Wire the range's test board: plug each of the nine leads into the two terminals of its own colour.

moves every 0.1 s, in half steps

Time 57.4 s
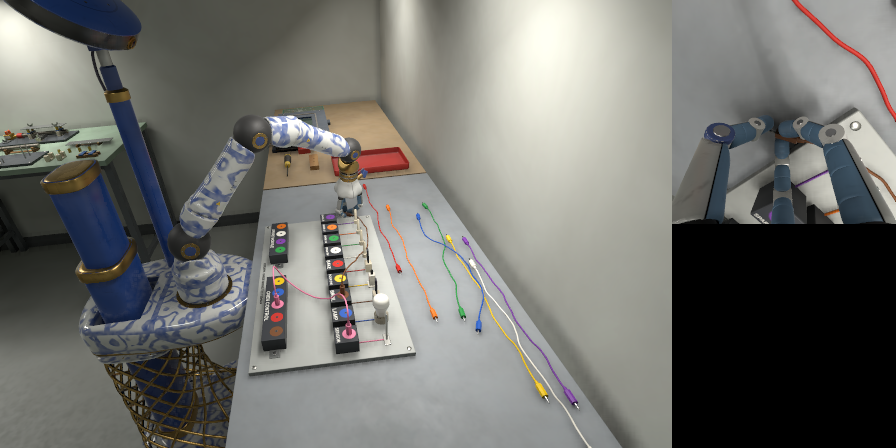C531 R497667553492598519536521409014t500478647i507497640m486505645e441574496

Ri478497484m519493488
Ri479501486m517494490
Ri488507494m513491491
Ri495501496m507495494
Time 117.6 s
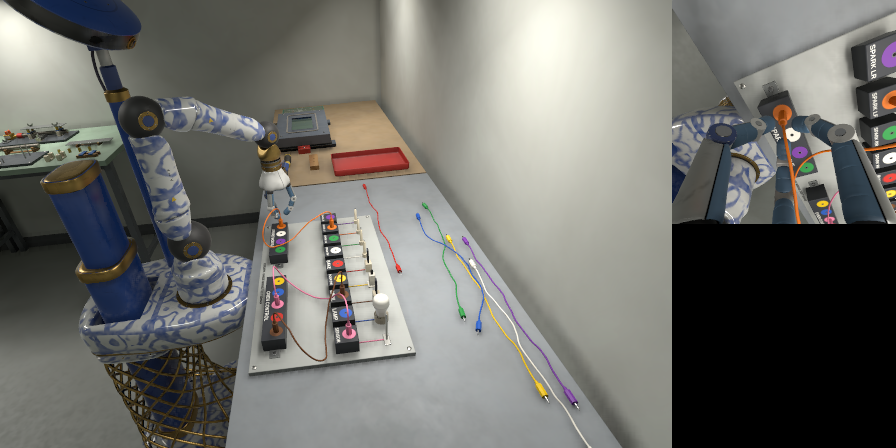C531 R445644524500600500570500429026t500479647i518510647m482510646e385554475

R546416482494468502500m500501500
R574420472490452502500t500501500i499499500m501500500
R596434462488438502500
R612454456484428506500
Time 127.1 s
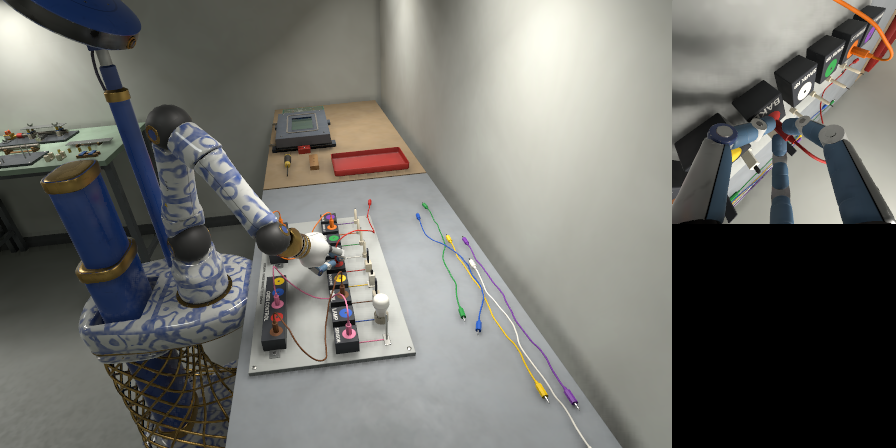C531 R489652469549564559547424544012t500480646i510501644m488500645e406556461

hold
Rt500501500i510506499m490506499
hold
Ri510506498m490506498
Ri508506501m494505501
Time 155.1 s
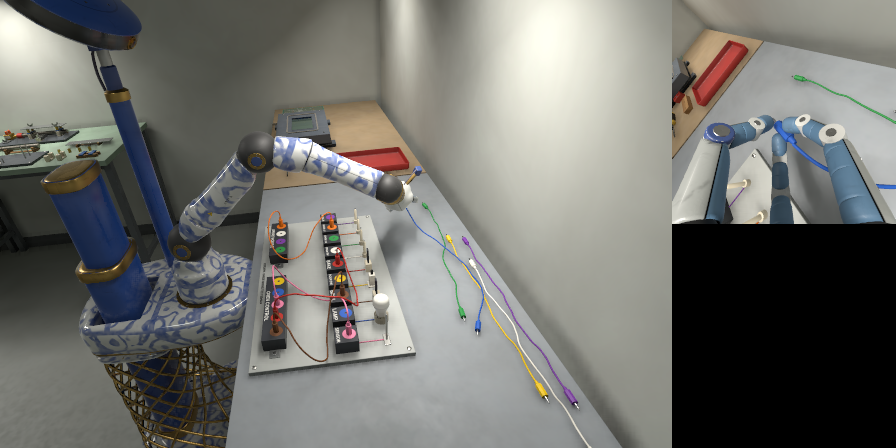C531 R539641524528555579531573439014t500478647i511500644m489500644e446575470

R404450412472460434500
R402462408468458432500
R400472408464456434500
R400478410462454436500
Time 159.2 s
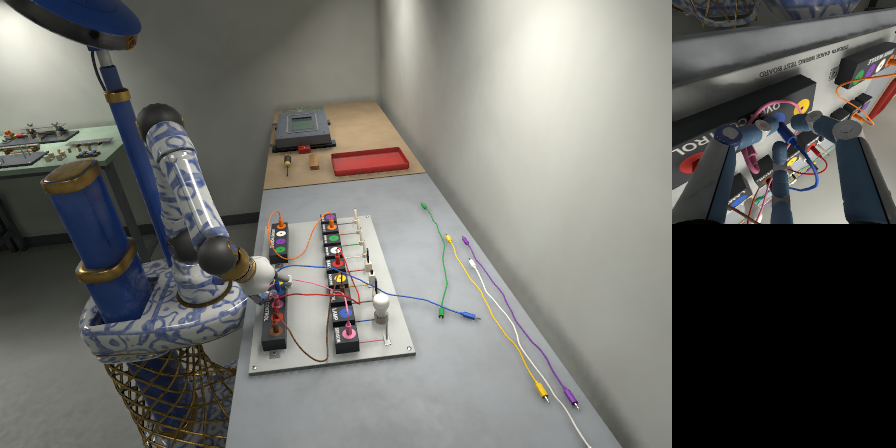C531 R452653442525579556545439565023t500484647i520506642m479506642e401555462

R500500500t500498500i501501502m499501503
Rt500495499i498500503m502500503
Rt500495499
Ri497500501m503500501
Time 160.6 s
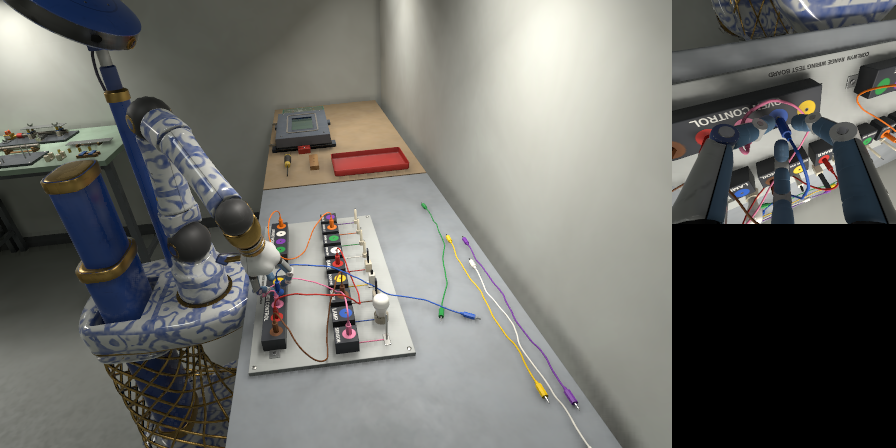C531 R452650442512596527552471580024t500480648i518508645m481508645e391554473

R506480508450500522500i498502501
R506484506460500518500m502501501
R506488506470500512500
R502494502484500506500
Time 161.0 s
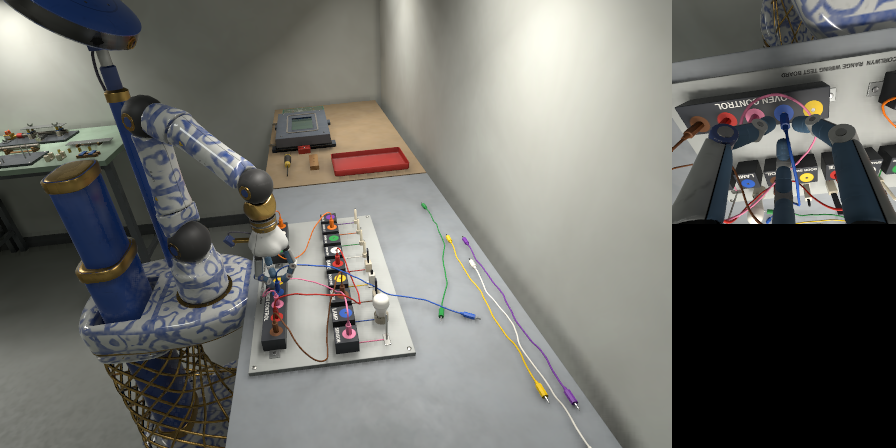C531 R453647443501600500553499584023t500481647i517509646m483509646e385554479

hold
R500500500
Ri500500501
Rt500503500i499499501m502499501
R500502500t500506499i496498500m504498500
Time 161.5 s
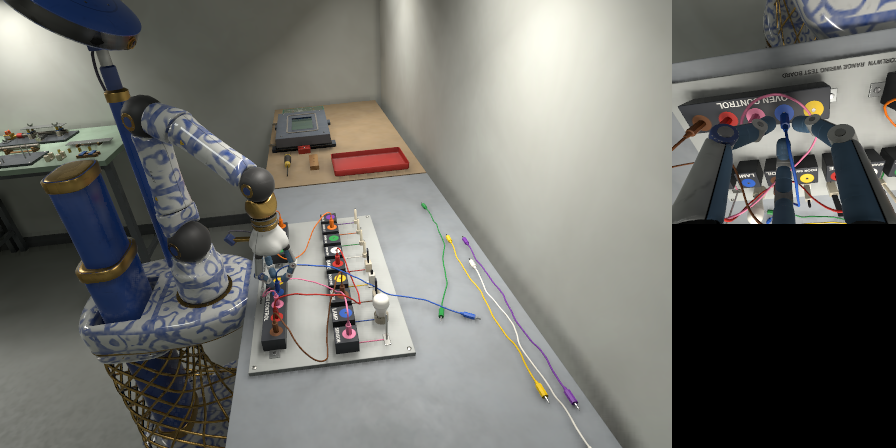C531 R453647443501600500554500584022t500481647i517509647m484509647e385554479

R498502500500500502500t500506500i495497500m505498500
R498502500t500505500i495497500m505497500
R500502500t500505500i495498500m505498500
Rt500505500i495497500m505497500
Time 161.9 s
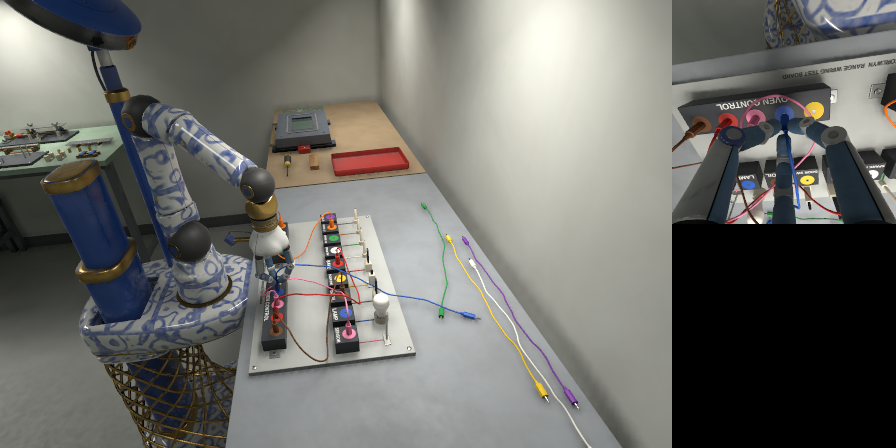C531 R452647443500600500554500584009t500489647i511506647m489506647e386554479

R500504500t500505500i495497500m505497500
R500510500t500505500i495497500m505497500
R500518500t500501499i497499498m503499498
R500524500t500516491i479488485m521488485
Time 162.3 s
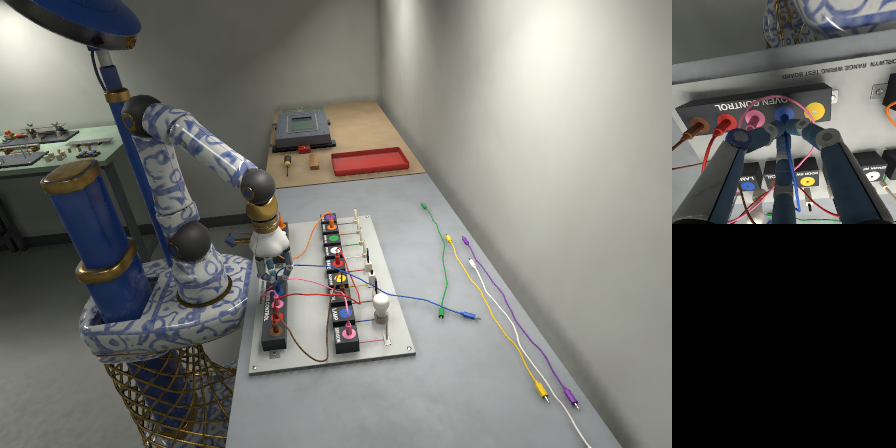C531 R452648443500600500554500584003t500492647i509505648m491505648e386554478

R500528500t500524484i469483475m531482474
R498526500t500520489i474486482m526485481
hold
Rt500520488i474486481m526486481
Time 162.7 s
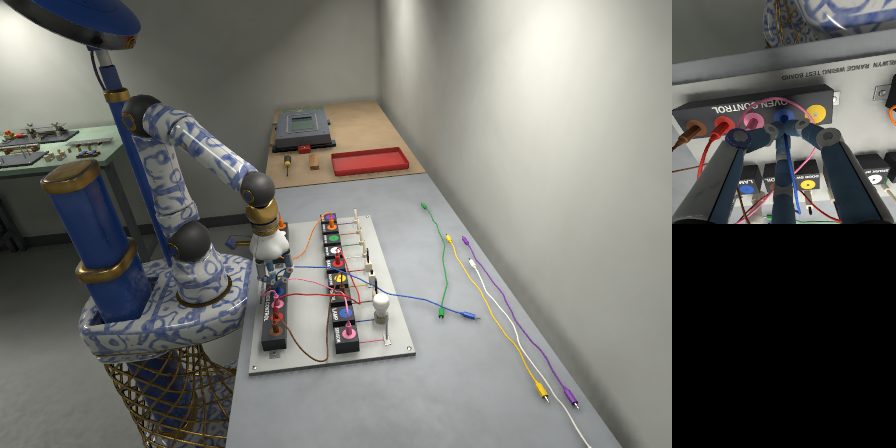C531 R452650443501600500554500584000t500493647i508504646m492503647e387554478

Rt500521487i473485480m527486480
Rt500522486i472485479m528485479
Ri472485478m529485478
R502518500
R502510500t500514490i480489485m521489485
R500500500t500499497i496499495m504499495
R500496500t500488500i508506500m491506500
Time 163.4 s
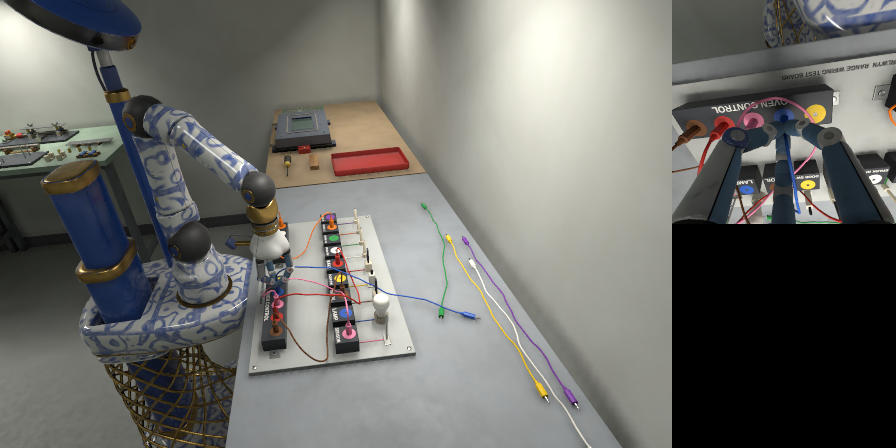C531 R452650443500600500554500584003t500491645i509504645m492504646e386554478

R500492500t500486501i510507501m489508501
R504474500i511508502m489508502
R508454500t500496501i505503501m495503501
R526430498492492500500m499500500
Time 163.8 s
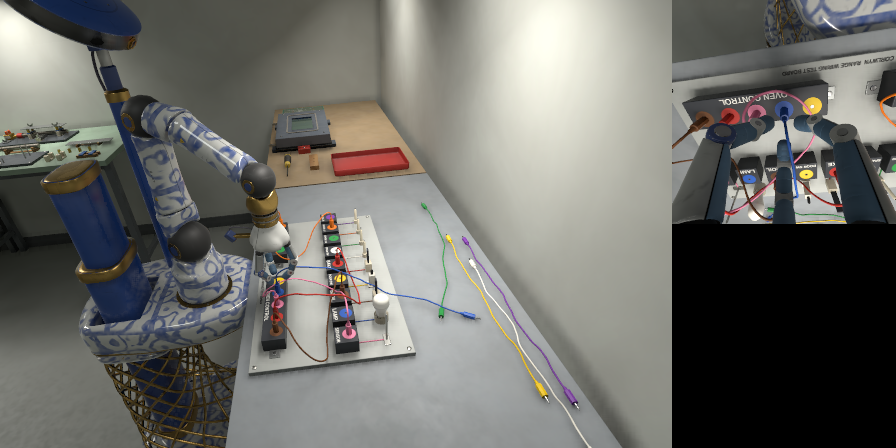C531 R453643443500600499553501585027t500479647i519511647m481511647e385554479

R550414496484484498500
R582418494478474498500
R606434492472468500500
R624456492468464500500
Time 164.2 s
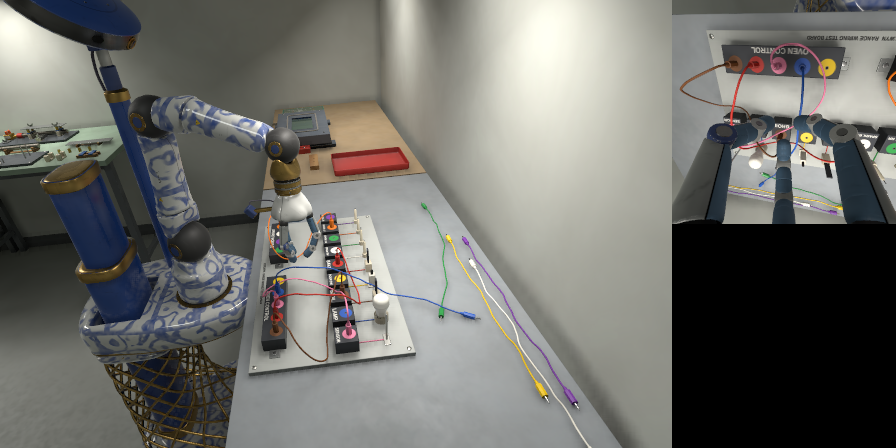C531 R471627441502598482536516592026t500479647i518511647m482510647e390554477

R632472494466460496500
R634486494464454496500
R636494492462452496500
R636504492462450494500
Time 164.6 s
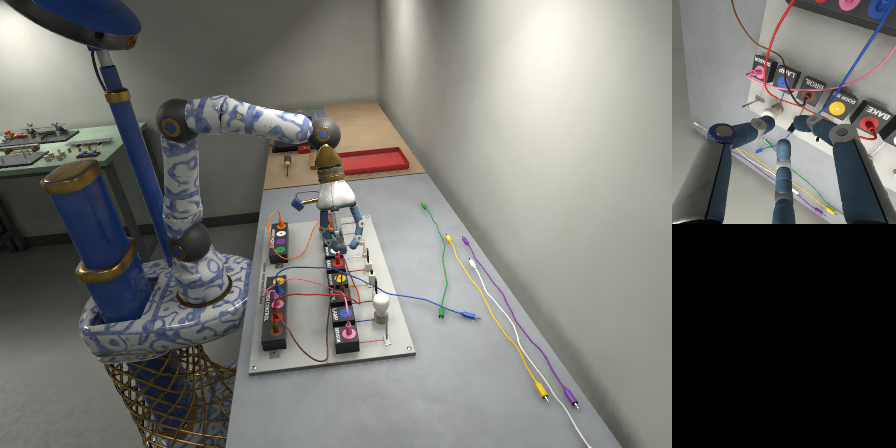C531 R499624439513591460507539592026t500479647i518511647m482510647e408556471

R636510492464448494500e576522478
R634518492466446494500
R632526488466446494500
R628538490468446494500
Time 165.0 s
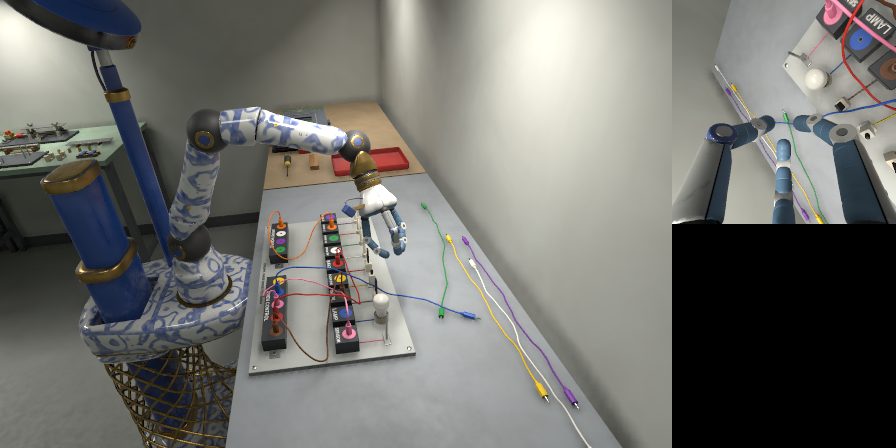C531 R527628437532579448477560577026t500479647i518511647m482510647e425561467

R624548488470448494500
R616564484472452494500
R606578482474454496500
R584588484478460496500
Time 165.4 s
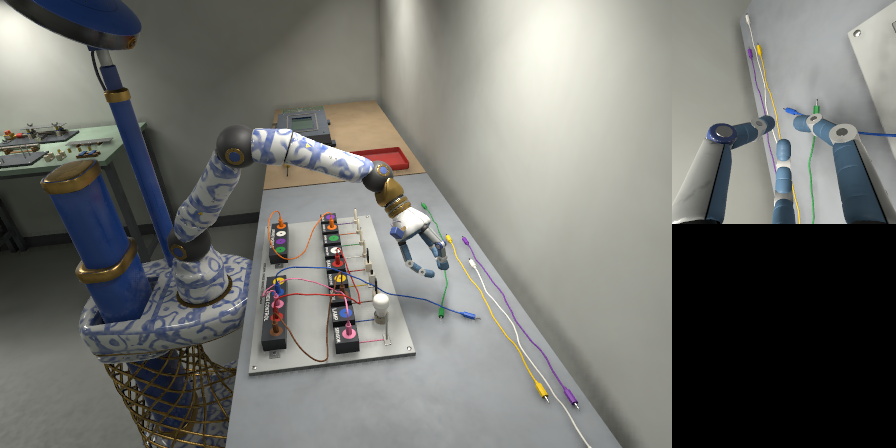C531 R548639434549570447458571556026t500479647i518511647m482510647e440571464

R562592484484468498500
R538580488490478498500
R520562490494486498500
R506536496
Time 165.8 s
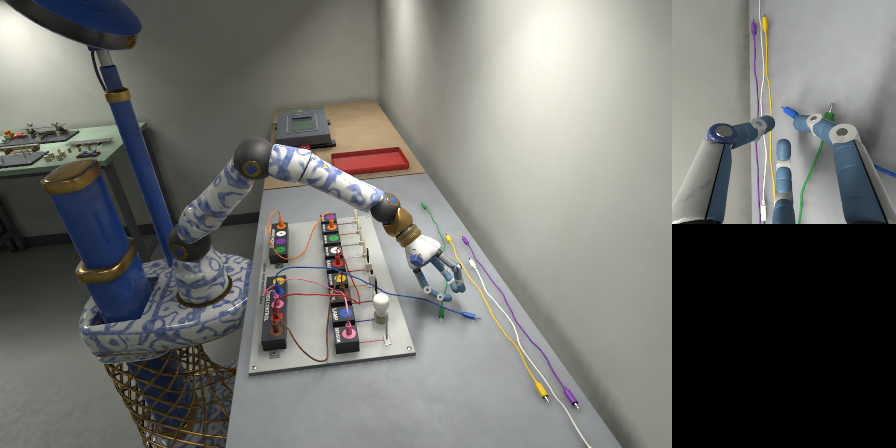C531 R558655431558565450451576542026t500479647i518511647m482510647e448578463

hold
hold
hold
R514504486
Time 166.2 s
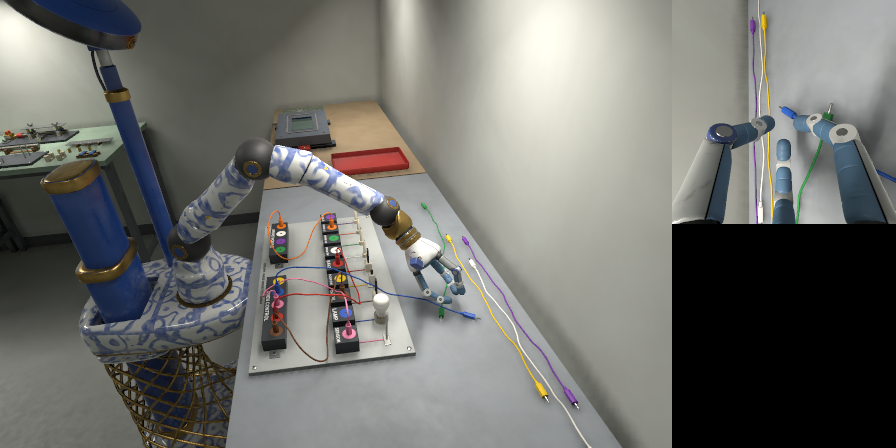C531 R559656431559564451451577541026t500479647i518511647m482510647e449578463

R528508474
R534514470
R530518474
R520526482
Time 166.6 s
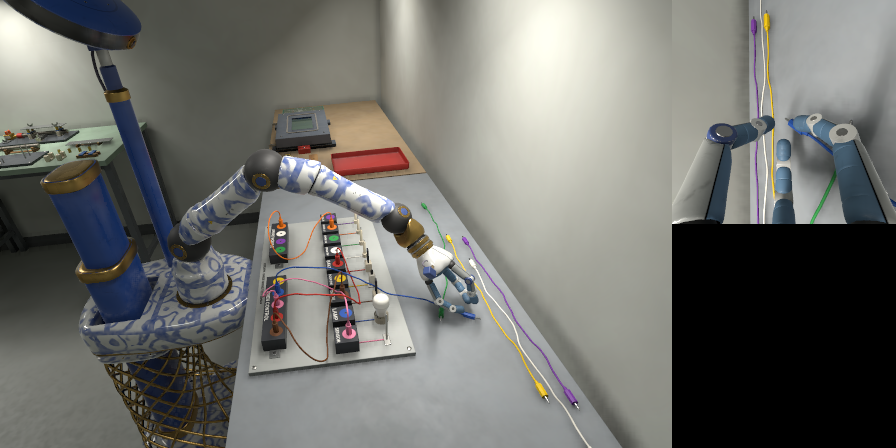C531 R564659425558565451451576542026t500479647i518511647m482510647e454584459

R510532490
R504530498
R502528500
R500522500
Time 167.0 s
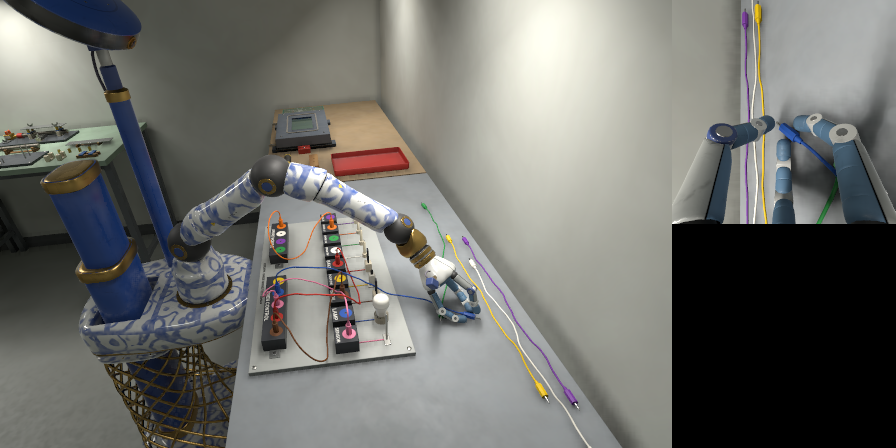C531 R566666424559564451451577541025t500479647i518510646m482509647e456588459

R500516500
hold
Ri499503501m500503501
R500508498i499505501m500505501
hold
Rt500502500i489498501m511497501
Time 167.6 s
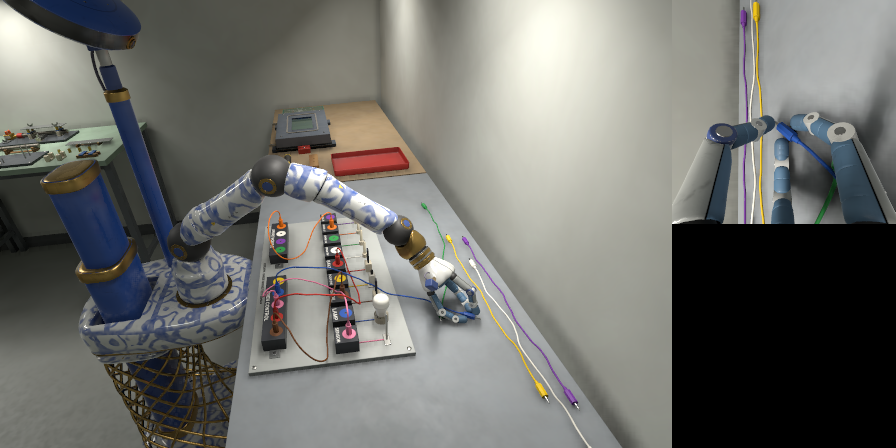C531 R566667424559564451451577541023t500479647i518507646m482507646e457588460

Ri481493492m519492492
Ri484494492m516494492
Ri489499495m512499494
Ri489502496
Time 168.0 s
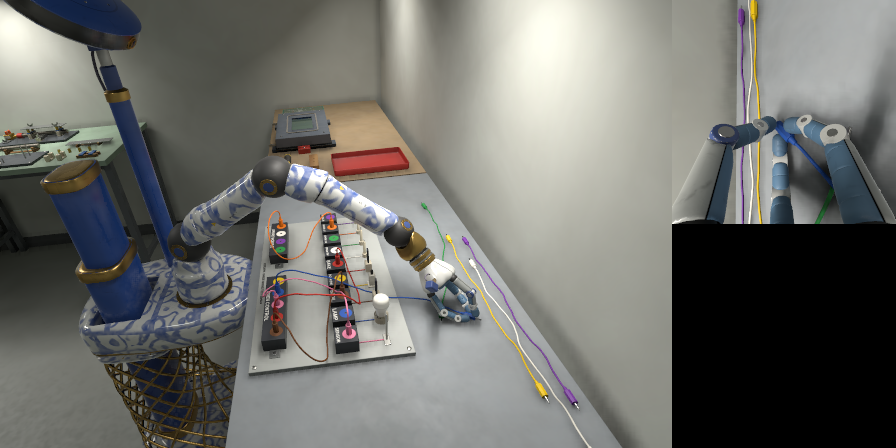C531 R566668424559564451451577541013t500481647i512502645m488501645e457589460

hold
Ri490502497
hold
hold
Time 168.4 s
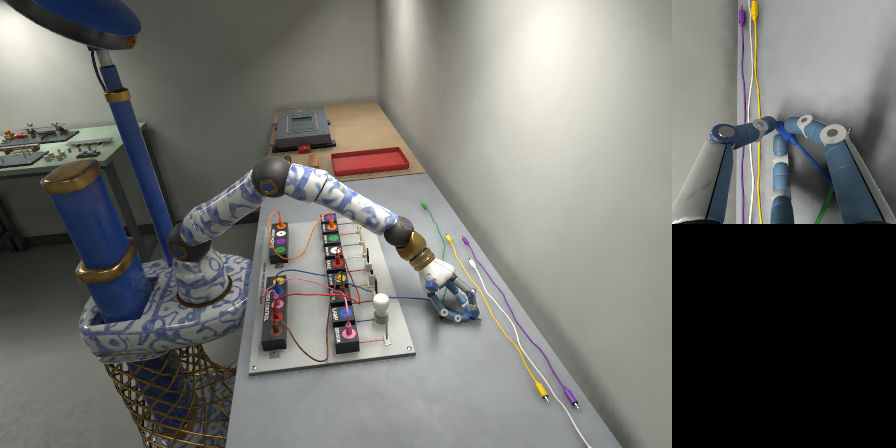C531 R566668424559564451451577541013t500481647i512503645m488502645e457589460

hold
hold
hold
Ri480494488m521495488
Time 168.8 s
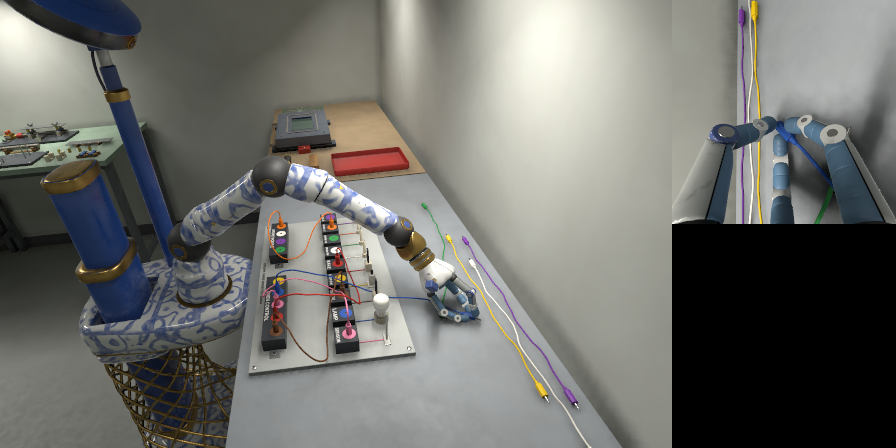C531 R566668424559564451451577541013t500481647i512502645m488502645e457589460

Ri479494487m522494487
hold
Ri480496488m521497488
hold
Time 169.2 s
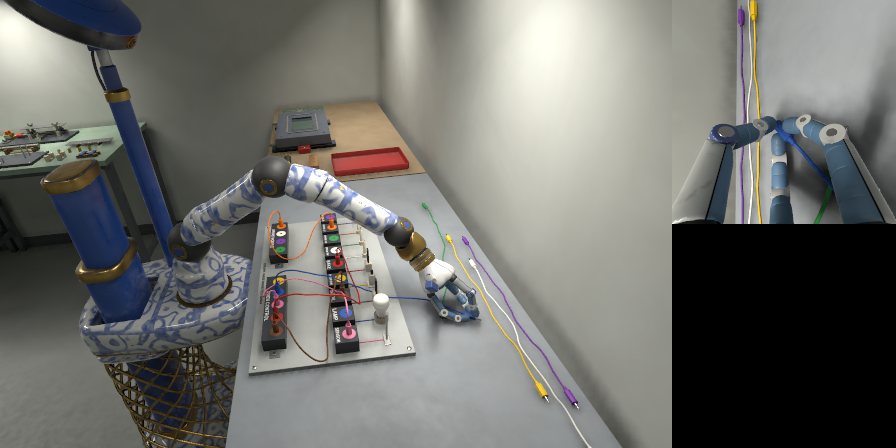C531 R566668424559564451451577542012t500481647i511501644m488499644e457589460

hold
hold
hold
hold
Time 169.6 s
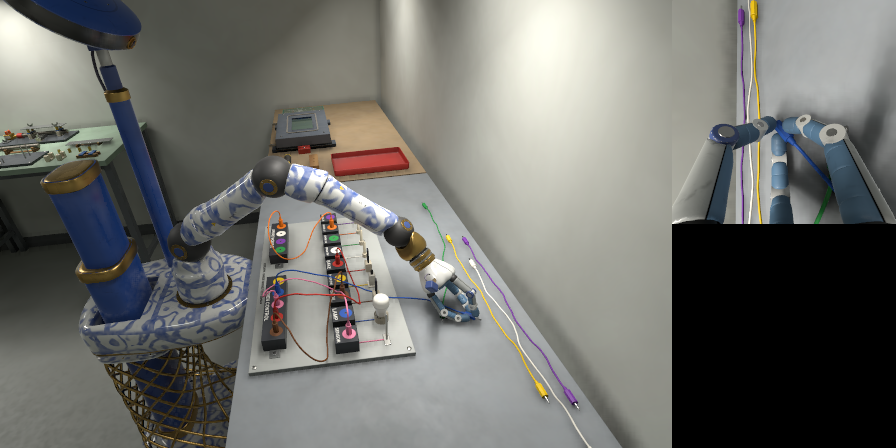C531 R566668424559564451451577542012t500481647i511501644m488499644e457589460

hold
hold
hold
hold
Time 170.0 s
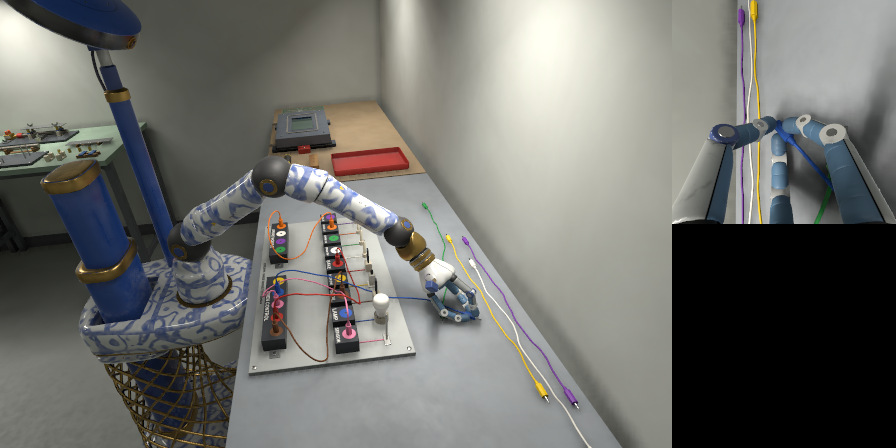C531 R566668424559564451451577542012t500481647i511501644m488499644e457589460

hold
R492478500
R482452500
R470420498508506500500e456454480
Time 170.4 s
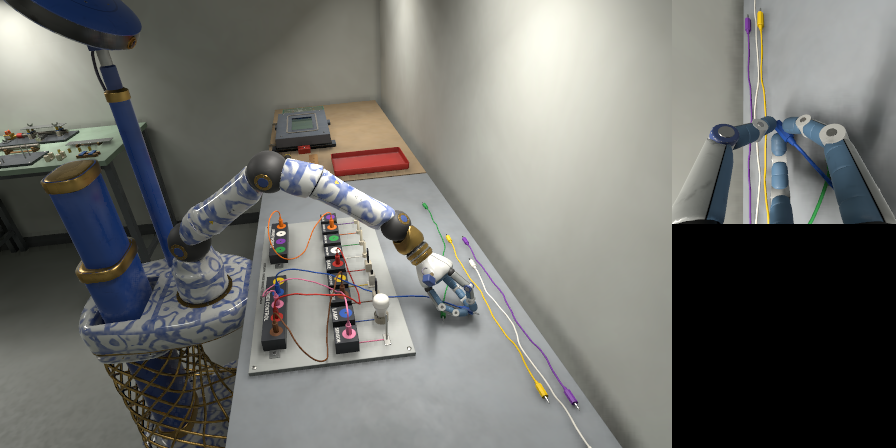C531 R563661424558564451451577542012t500481647i511501644m488499644e455585460

R460398498520514502500
R450380494528520502500
R446374496534524504500
R440372496540528504500
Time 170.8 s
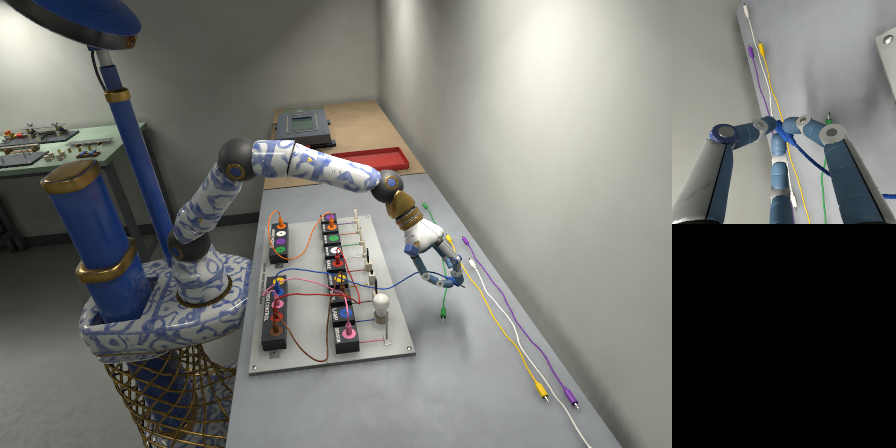C531 R552637423550575457458565564012t500481647i511501644m488499644e442575454

R438374496546530504500
R434376496548532506500
R430378494550534506500
R424384496550534506500
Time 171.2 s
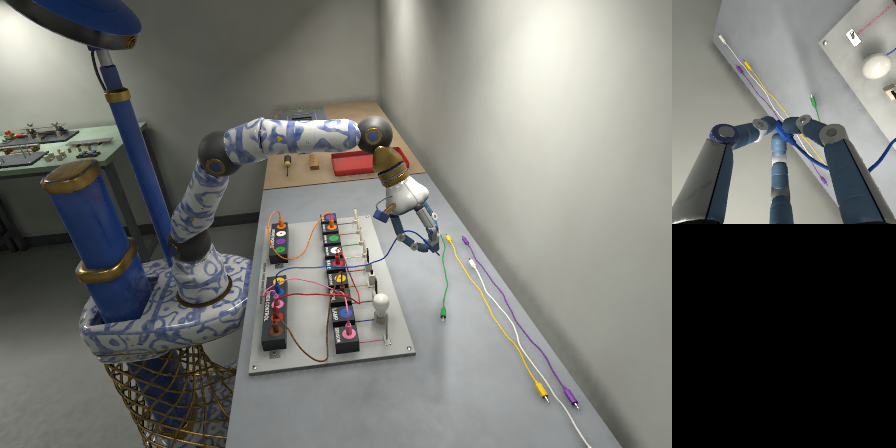C531 R538612423540588475475537589012t500481647i511501644m488499644e433569451

R418386500550534504500
R410396504550534504500
R400406510548532506500
R392414516546530506500
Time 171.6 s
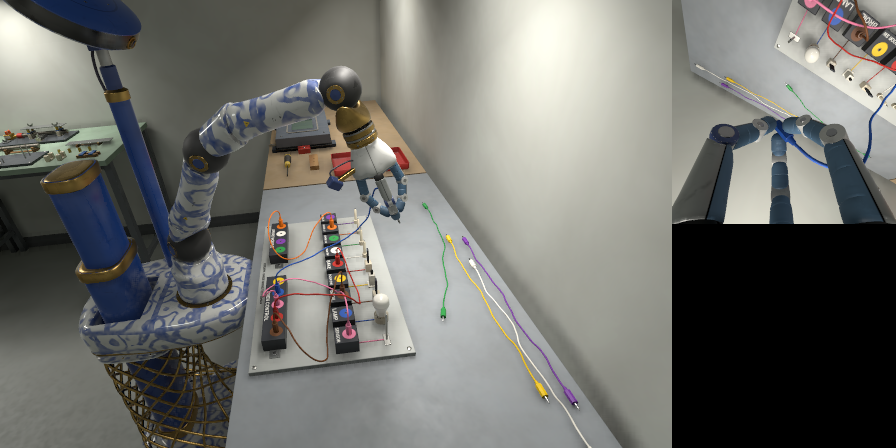C531 R518591425535594498496504600012t500481647i511501644m488499644e427566449

R392418518544528506500
R400426514542528504500
R412438506540528504500
R430464492538524506500
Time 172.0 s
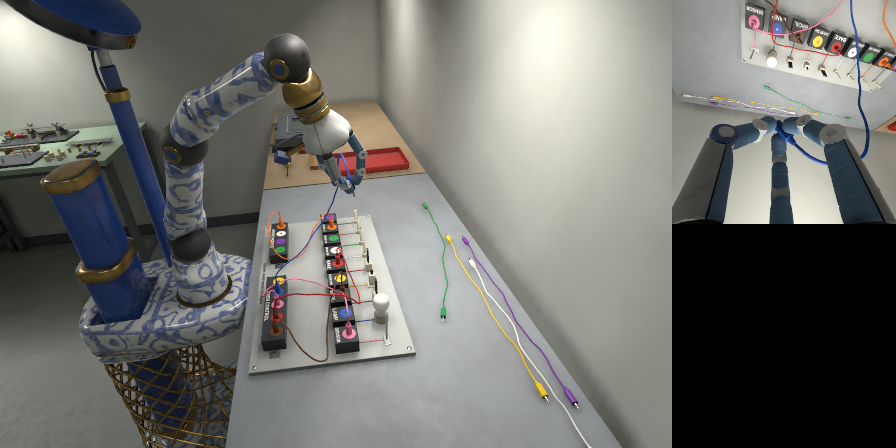C531 R498577428534592517516476596012t500481647i511501644m488499644e416562449

R450496480536522506500
R476542470536522504500
R492580468536524504500e468500476
R500612472538526504500
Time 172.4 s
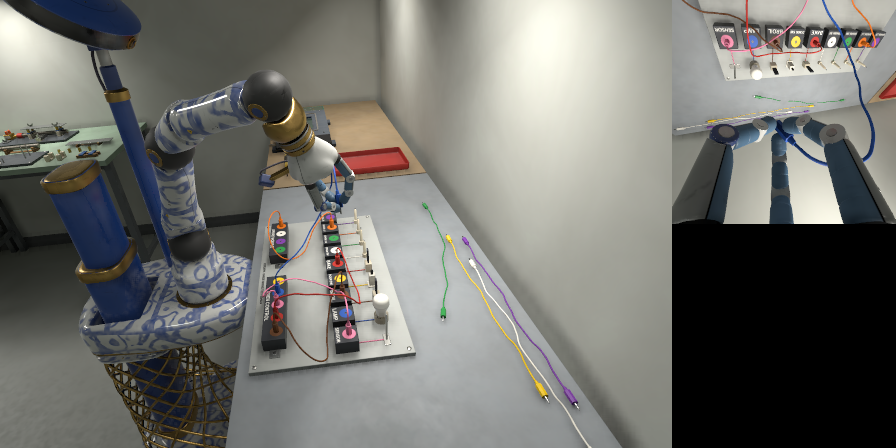C531 R494588422536587535532454583012t500481647i511501644m488499644e410562445

R498630480540528504500
R494638490540528504500
R494640494536526504500
R494640496526520502500
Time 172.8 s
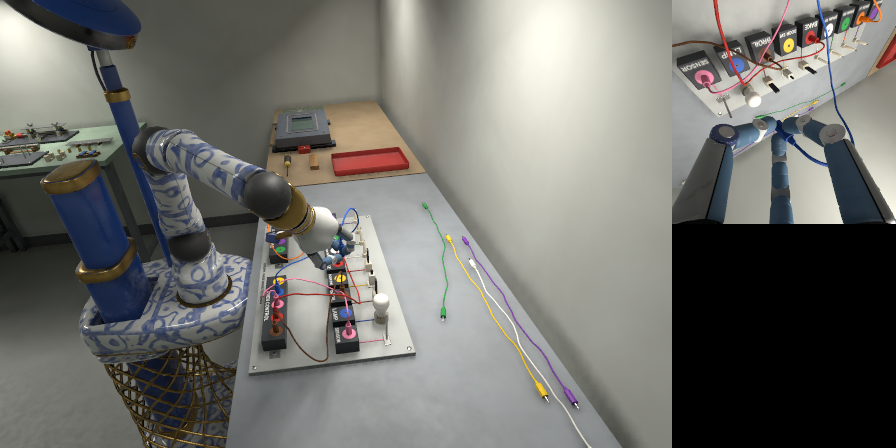C531 R494616420541576550547435559012t500481647i511501644m488499644e405562442

R494636498514512502500
R496626498506506502500
R496610498
R496584498
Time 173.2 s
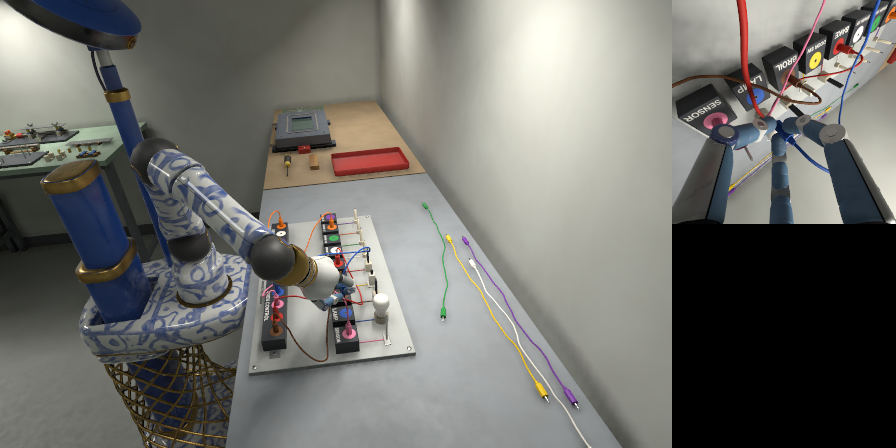C531 R493642420543573553549432554012t500481647i511501644m488499644e406565435

R498560500
R500532500
hold
hold
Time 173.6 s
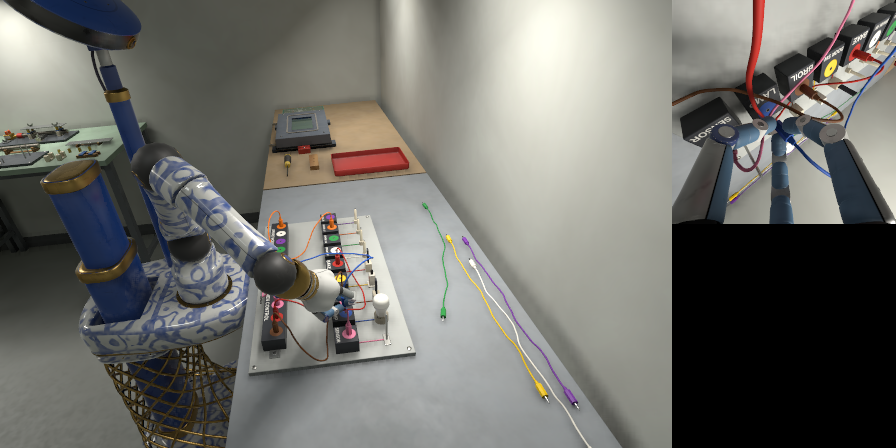C531 R493647420543574552550432554012t500481647i511501644m488499644e407567432

hold
hold
R504502506500502502500
R506506508500504504500
R506512506
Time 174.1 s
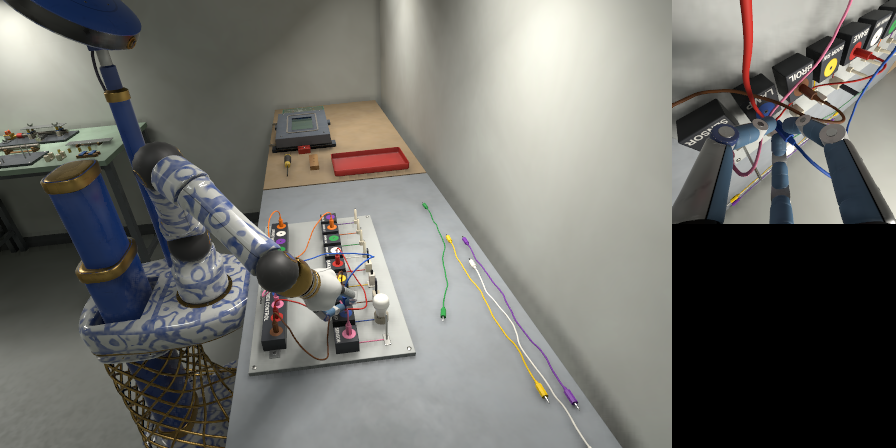C531 R494648421543574551552433554012t500481647i511501644m488499644e408567433

R500514502
R490510496
R480502492
R476500490
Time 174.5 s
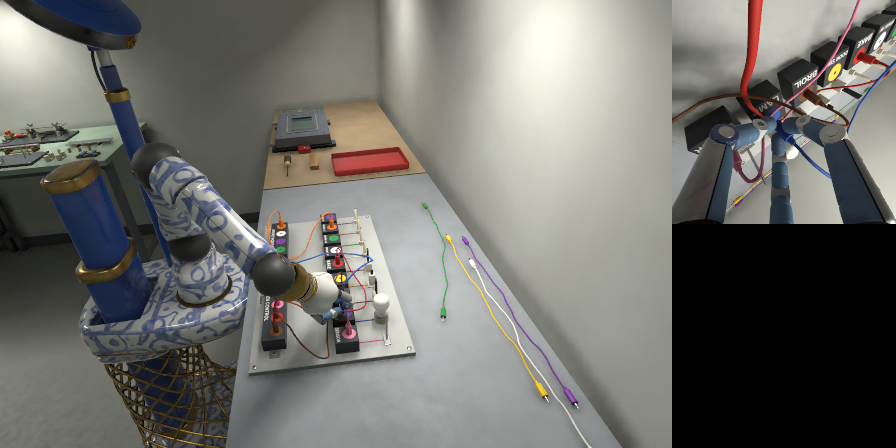C531 R492650420543574551552433553012t500481647i511501644m488499644e407567433

R478500490
R484500492
R492498496
R500494500
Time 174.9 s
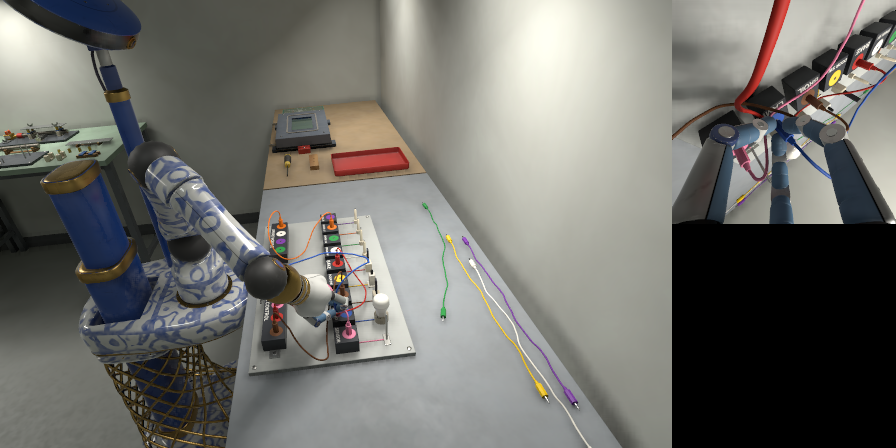C531 R489650419543574551552433554012t500481647i511501644m488499644e405566433

R508488502
R520484508
R528484514
R522490510
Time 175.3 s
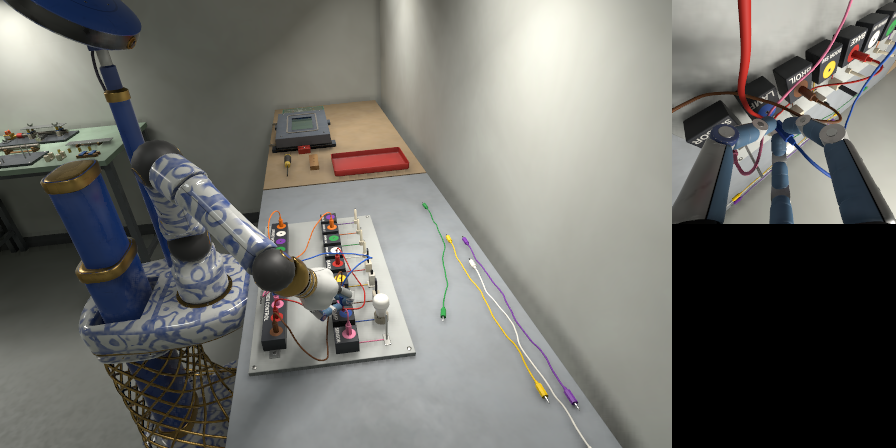C531 R493647421542575551552433554012t500481647i511501644m488499644e407566434

hold
hold
hold
R486502498500500502500
R476506494500502502500
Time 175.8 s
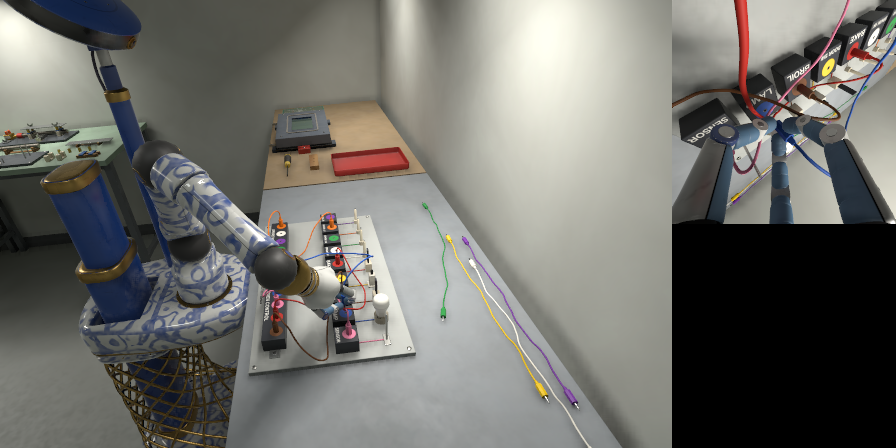C531 R493647421542575551552434554012t500481647i511501644m488499644e407566434

R480510496
R496514498
R514510504
R528504506
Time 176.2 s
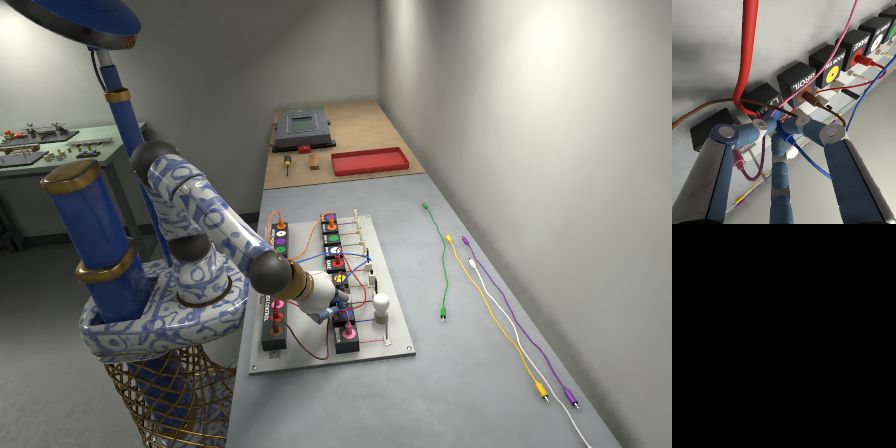C531 R491649420542575551553434553012t500481647i511501644m488499644e407566434

R534500510
R534500510
R524500508
R514498502
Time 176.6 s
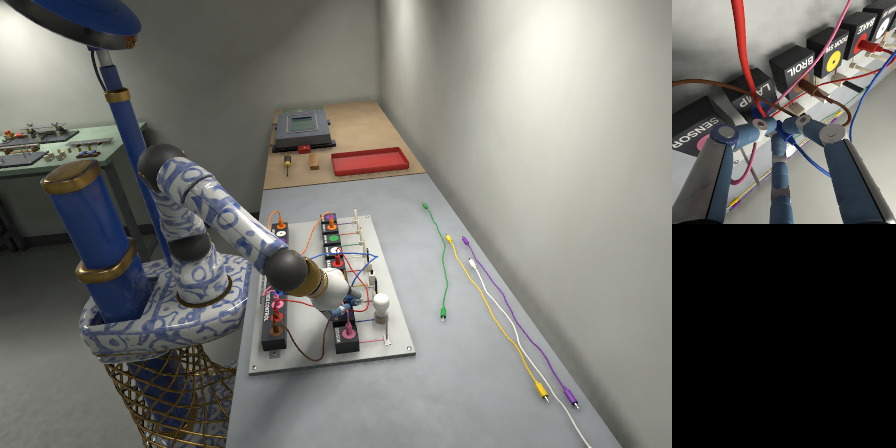C531 R498649422542575551553434553012t500481647i511501644m488499644e410568432

R502492500
R492488498
R478488496
R470492492
